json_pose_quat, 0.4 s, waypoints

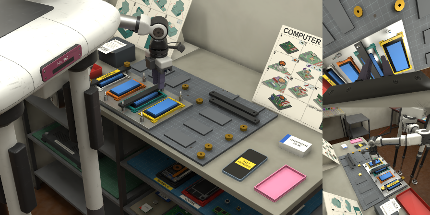R 691 -34 942, 2 4 -100, -48 -88 -4, 28. Base. Camera -774 -891 1929, 73 42 -54, 49 -87 -2
{"arm": {"position": [0.691, -0.034, 0.942], "rotation": [0.020, -0.969, 0.247, -0.007], "gripper": 0.028}, "base": [0.000, 0.000, 0.000]}

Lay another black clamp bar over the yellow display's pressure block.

{"arm": {"position": [0.727, -0.134, 0.942], "rotation": [0.052, -0.884, 0.463, -0.029]}}
